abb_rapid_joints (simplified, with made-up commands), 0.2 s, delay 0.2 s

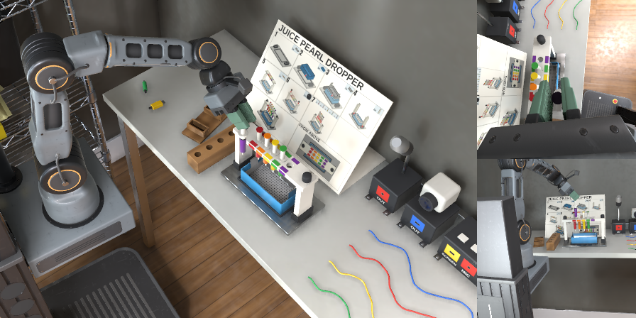R joints 12 1 109 137 -54 78, 462 -194 310, 22 -62 -76, -94 -35 1, 16. Torso joints 517. Base. Camera -122 -1059 1471, 34 52 -78, 84 -55 0
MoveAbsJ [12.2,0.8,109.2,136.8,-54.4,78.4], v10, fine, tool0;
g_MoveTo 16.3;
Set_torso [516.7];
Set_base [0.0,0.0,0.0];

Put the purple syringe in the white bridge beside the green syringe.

MoveAbsJ [19.4,14.4,92.1,139.5,-54.4,71.9], v400, fine, tool0;
g_MoveTo 0.3;
